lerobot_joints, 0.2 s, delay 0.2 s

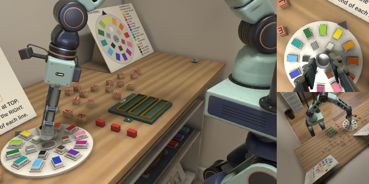R joints -46 36 14 96 -15 32 10, 358 506 73, 15 25 -96, 85 -53 0, 32. Torso joints 303. Base. Camera -229 817 435, 61 -69 -40, -75 -66 0
{"j1.pos": -46.4, "j2.pos": 36.5, "j3.pos": 14.1, "j4.pos": 96.2, "j5.pos": -14.7, "j6.pos": 31.9, "j7.pos": 9.9, "grip.pos": 23, "t1.pos": 302.6, "forward.pos": 0.0, "left.pos": 0.0, "turn_left.pos": 0.0}

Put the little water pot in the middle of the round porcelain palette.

{"j1.pos": -46.6, "j2.pos": 37.7, "j3.pos": 14.3, "j4.pos": 96.7, "j5.pos": -15.0, "j6.pos": 29.8, "j7.pos": 9.3, "grip.pos": 17, "t1.pos": 302.6, "forward.pos": -0.1, "left.pos": -0.2, "turn_left.pos": 0.0}
